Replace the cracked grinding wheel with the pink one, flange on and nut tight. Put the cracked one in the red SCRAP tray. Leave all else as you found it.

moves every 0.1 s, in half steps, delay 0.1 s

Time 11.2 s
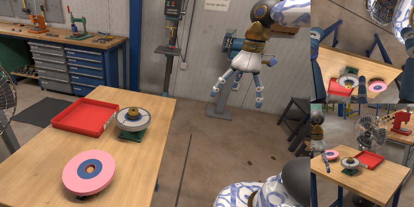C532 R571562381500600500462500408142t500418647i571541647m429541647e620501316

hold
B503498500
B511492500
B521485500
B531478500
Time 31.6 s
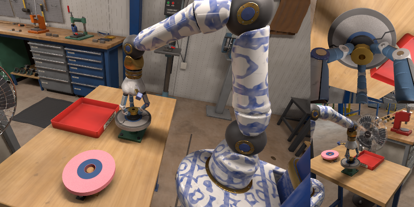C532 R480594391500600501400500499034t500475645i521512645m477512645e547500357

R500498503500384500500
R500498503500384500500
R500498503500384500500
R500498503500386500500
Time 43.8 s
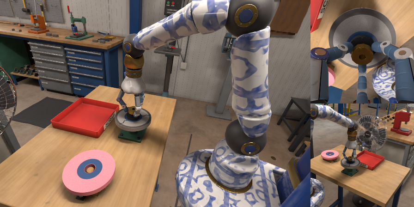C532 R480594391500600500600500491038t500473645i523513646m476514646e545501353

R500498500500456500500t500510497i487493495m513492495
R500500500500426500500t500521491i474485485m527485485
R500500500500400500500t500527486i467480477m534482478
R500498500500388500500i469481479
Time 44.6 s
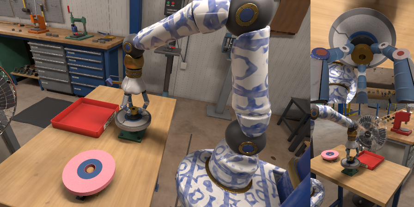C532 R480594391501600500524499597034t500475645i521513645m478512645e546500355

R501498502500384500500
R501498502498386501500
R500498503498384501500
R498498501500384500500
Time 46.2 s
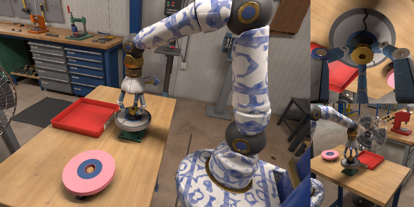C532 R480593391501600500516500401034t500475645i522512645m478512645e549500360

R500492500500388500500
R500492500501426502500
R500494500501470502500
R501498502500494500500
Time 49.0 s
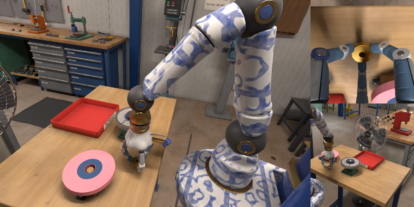C532 R489619349499600500431500427034t500475645i522513645m478512645e547500351

hold
hold
R500500500
hold
hold
hold
R500498500
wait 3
R501508502t500518492i477486487m523487487
R501516502t500505498i493496497m507496497
R503516500500500497500t500499500i500500501m500500501
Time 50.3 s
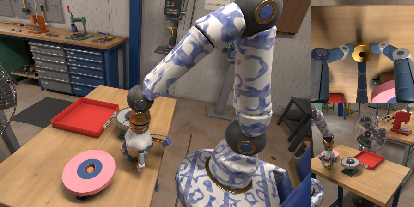C532 R489619350499600500431500427034t500475645i522513645m478513645e547500351

R503510500t500499500i501500500m499500500
R501482502t500498500i501501500m499501500
R500448503t500498500i501501500m499501500
R497422510t500493500i506503500m494503500
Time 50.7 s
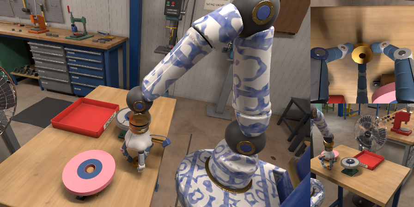C532 R489617350501600500431501427039t500473645i524514646m476514646e550499350

R494412522t500487501i511506501m489506501
R490416540t500486501i513507501m488507501
R486424555t500490501
R483438570500500500500m495503500
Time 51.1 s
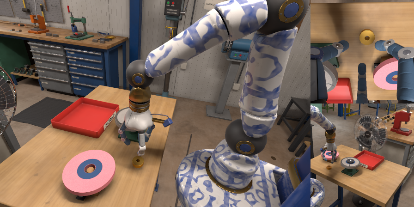C532 R487599356500600500431500427064t500459646i534520647m466520647e559497348

R483448580
R482460589
R480472590
R479486588
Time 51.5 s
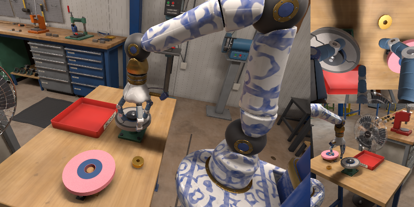C532 R484588374500600500431500427070t500457646i537522647m463521646e556498352

R483502580
R487518560
R490532537
R496540518
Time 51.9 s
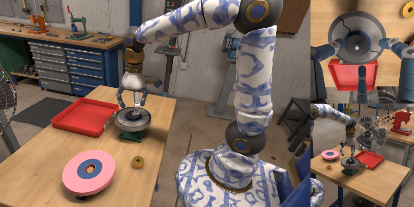C532 R480590390501600500431500427071t500457646i537522647m462522646e549500358

R499542506
R502534499
R502526499
R500514500
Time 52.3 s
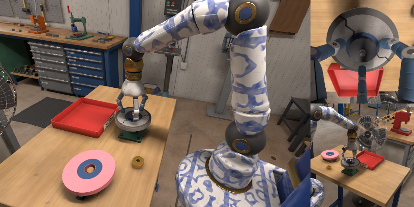C532 R480598391500600500431501427070t500457646i538522646m463521646e547501360

hold
R500506500
Ri501501500m499501501
Rt500502501i498499501m502499501
Rt500508500i493496500m507496500
Rt500512500i490494500m510494500
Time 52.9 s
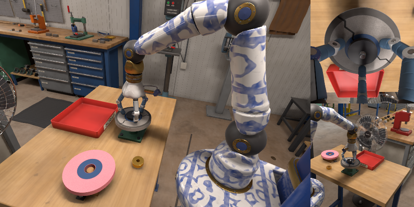C532 R480598391500600500431500427069t500458647i537522647m463521646e547501360

Rt500512500i490494500m510494500
Rt500505500i491495500m505497500
Rt500501499i499500500m501500500
Rt500512496i486492495m514492495
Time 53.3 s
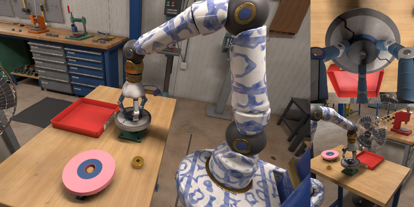C532 R480598391500600500431501427055t500465647i532518647m469518646e547501360

Rt500523491i473485488m527485488
R500504500t500530486i464479480m536480480
R500496500t500529487m534480481
R500484500t500528488i465480481
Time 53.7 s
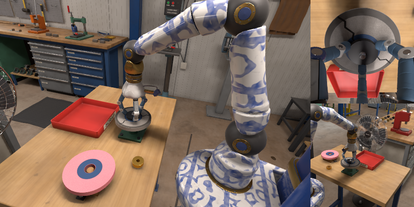C532 R480598391500600500431501427051t500468645i530517646m471517645e547501360

R499466498
R500454500
R503446510
R508444524
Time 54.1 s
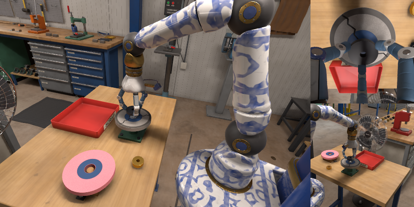C532 R481588393500600501431501427051t500468646i530517646m471517645e549500358

R518458547
R526480568
R530504580
R531522584i465481481m535481481
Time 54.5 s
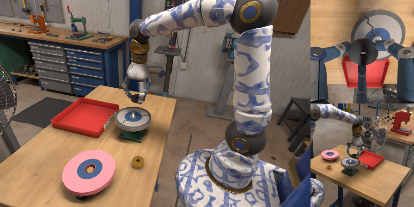C532 R485585406500600500431500427051t500468646i530517646m471517645e550500361

R531540582
R528552574
R525564566
R523572558
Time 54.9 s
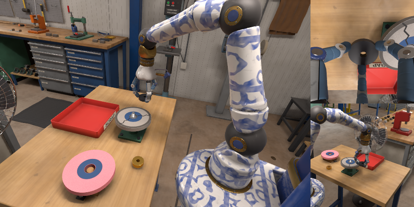C532 R492596422501600500431500427051t500469645i530518646m471517645e546504370

R518580544
R513584530
R507578520
R504568509
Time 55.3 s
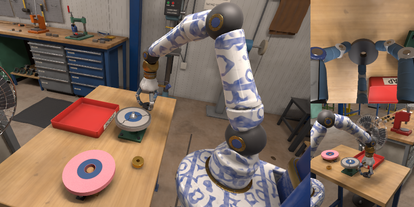C532 R495614430501600500431501427051t500469645i530518646m471517645e541509379

R501548502t500527489m535482481
R500530500
R502514499
hold
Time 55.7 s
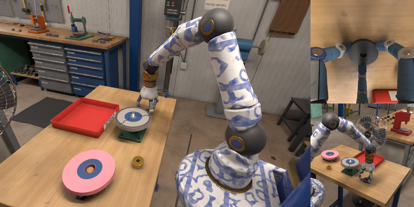C532 R495621431500600500431501427051t500469646i530518646m471517645e539511382

hold
R500498500
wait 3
R500502500t500524490i467482483m533484483
R500504497t500511497i484491495m516492495
R500506497t500499500i500500501m500500501
R500502497i501501500m499500500
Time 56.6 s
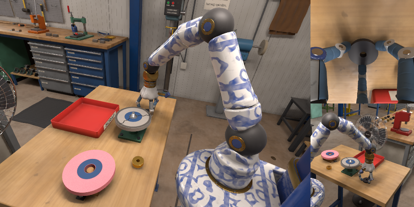C532 R495621431500600501431501427052t500467646i531518646m470517646e539511382

R499482498t500499500i501501500m499501500
R500456500t500499500i502501500m499501500
R500430500t500497500i502501500m498502500
R500416500t500489500i508505500m492505500
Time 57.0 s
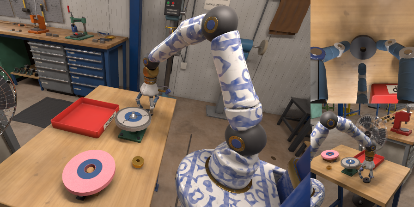C532 R495612430501600501431501427057t500465646i533519646m468518646e542508378

R499412498t500484500i513507500m487508500
R498414497t500481500i516509500m483509500
R495420486t500481500i517510500m483510500
R489430468t500482500i517510500m483510500
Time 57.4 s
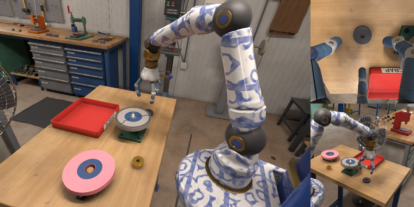C532 R495594429500600501431501427095t500444646i549528646m452528646e547504372

R478448441t500483500i517510500m483510500
R469464418t500484501i516509500m483509500
R464482405t500486500i512507500m487507500
R464498402t500491500m493504500
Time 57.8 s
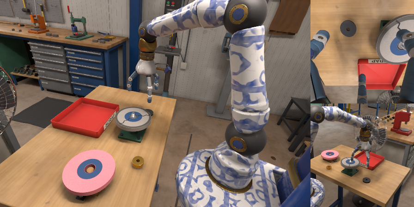C532 R488585412501600501431501428141t500423647i569540647m431539646e550501363

R464510405t500495499
R467518412t500498500
R475526434
R484528455
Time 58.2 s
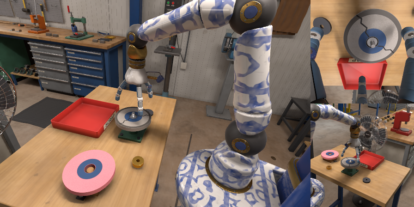C532 R481590393501600501431501428142t500418647i571541647m429541647e550500359

R492518479
hold
R500500500
hold
hold
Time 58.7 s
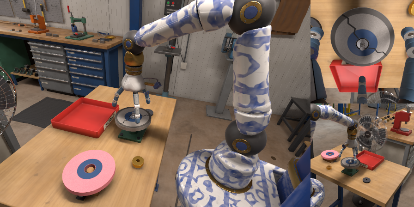C532 R480591391501600501431501427142t500418647i571541647m429541647e549500359

Rt500496498i504502498m496502498
Rt500486492i512507493m488507493
Rt500478485i520511486m480512486
Rt500477483i520512484m480512484
Rt500485487m486508488
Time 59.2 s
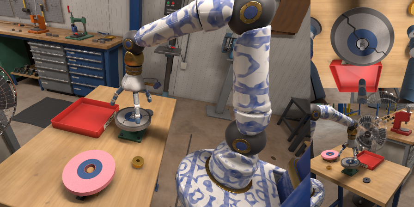C532 R480591391500600501431501427142t500397633i588551636m412551636e549500359

hold
Rt500499498i503502497
hold
R500502500t500503502i498498502m503499502
R500508500t500508507i492495506m508495506
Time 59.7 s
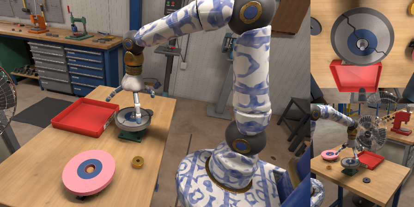C532 R480591391500600501431501427142t500391627i595555629m405555629e549500359

R500518500t500512510i489493508m511494508
R500526500t500512510i490494508m511494508
R500530500t500512509i491495507m509495507
R500530500t500512508i491495507m509495507
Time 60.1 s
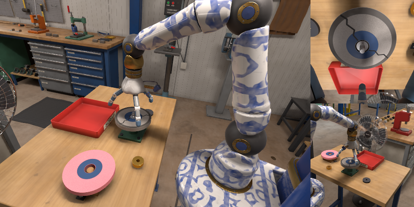C532 R480596391501600500431501427142t500404638i584549637m416549637e547501360

R500528500t500512507i488493508m511493508
R501524502t500510505i488493506m511493506
R501518502t500508503i489494504m511493504
R502512499t500506501i491495502m509495502
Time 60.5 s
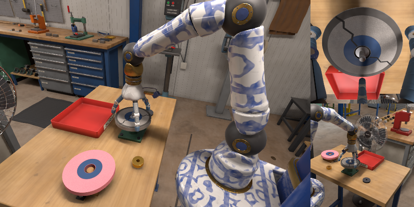C532 R480602391501600500431501427142t500419646i571541645m429540646e545502361

R502506499t500505500i498499501m501499501
R500504500t500504501i483490505m517491505
Rt500516504i466481506m535481506
Rt500527506i452472503m549473503
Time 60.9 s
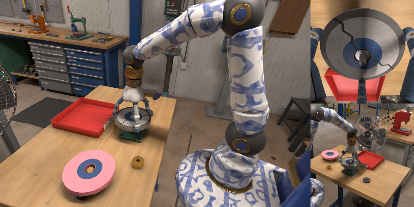C532 R480603391500600500431501427142t500420646i570540646m430539646e545502361

Ri454475503m546476503
Rt500526505i456477503m545478503
Ri457478503m543478503
Rt500525505
R501496502i458479504m542479504
R501486502t500524505
R501472502i459479504m541479504
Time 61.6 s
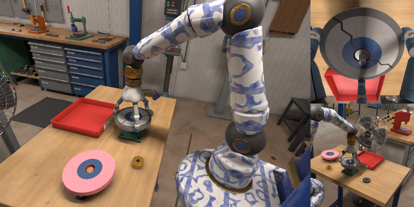C532 R480602391501600501431501427142t500420646i569538646m431538646e545502361

R500460500
R502452499
R498448501
R488450504
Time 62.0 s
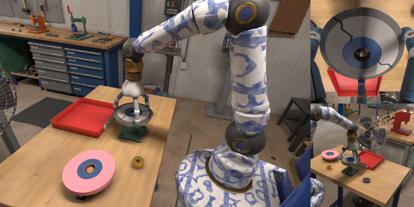C532 R480594391500600501431501427142t500420646i569538646m431538646e548500359

R473460510
R447480520
R426494528
R417508532
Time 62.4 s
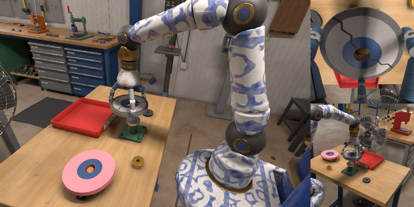C532 R469588395501600500431501427142t500420646i569538646m431538647e541504363

R414516532
R414522532
R414526532500500503500
R416530531
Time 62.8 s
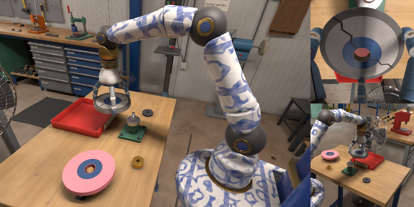C532 R452592402501600500431501428142t500420646i569538646m431538647e523516372

R418534531i459480504
R424540529
R432544526
R449546518
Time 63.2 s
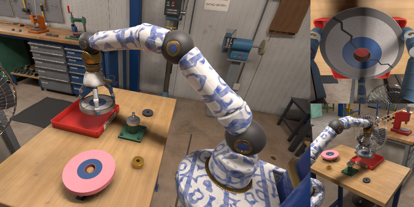C532 R435601408501600500431501427142t500420646i569538646m431538647e508534378

R468540511
R486520505
R497504502
hold
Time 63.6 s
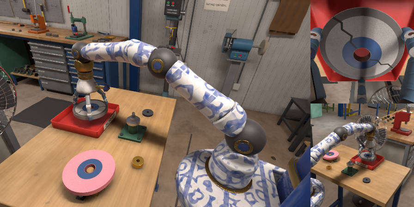C532 R429608411501600500431500427142t500420646i569538646m431538647e504541379

hold
hold
hold
R502494499
hold
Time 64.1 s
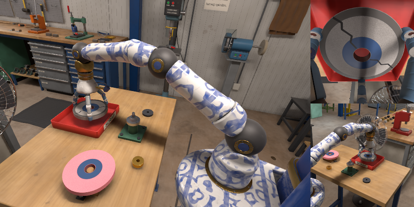C532 R429608411500600500431500427142t500420646i569538646m431538647e504540379

R500494500
hold
hold
hold
R502510499t500525505i459481504m540480504
